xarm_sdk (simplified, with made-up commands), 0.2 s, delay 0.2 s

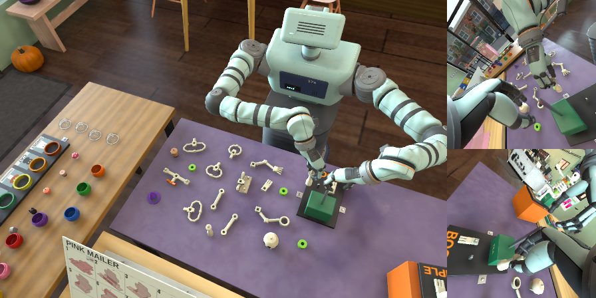R 494 141 184, 0 0 -100, 58 81 0, 14, tips 13 25 105, 17 51 105, 3 51 105. L 560 221 261, -2 -1 -100, -25 97 -1, 29, tips 13 -19 105, 18 -60 105, 3 -60 106. Base. Camera 1064 135 1098, -49 -28 -82, -41 91 -7
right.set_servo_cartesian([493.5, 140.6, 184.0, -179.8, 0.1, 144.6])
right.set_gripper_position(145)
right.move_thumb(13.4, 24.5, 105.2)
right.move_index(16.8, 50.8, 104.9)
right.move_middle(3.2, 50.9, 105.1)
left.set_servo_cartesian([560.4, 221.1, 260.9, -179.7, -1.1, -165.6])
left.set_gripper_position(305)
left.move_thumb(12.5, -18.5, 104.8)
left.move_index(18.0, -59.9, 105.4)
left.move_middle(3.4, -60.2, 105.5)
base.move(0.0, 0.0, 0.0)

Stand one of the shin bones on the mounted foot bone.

right.set_servo_cartesian([456.7, 205.6, 169.8, -180.0, -0.2, 161.0])
right.set_gripper_position(0)
right.move_thumb(12.1, 36.1, 102.1)
right.move_index(16.8, 46.5, 103.6)
right.move_middle(3.8, 43.4, 101.6)
left.set_servo_cartesian([608.5, 220.3, 182.2, -179.8, -0.3, -161.2])
left.set_gripper_position(300)
left.move_index(18.2, -60.3, 105.4)
left.move_middle(3.3, -60.0, 105.5)
base.move(0.0, -0.1, 0.0)
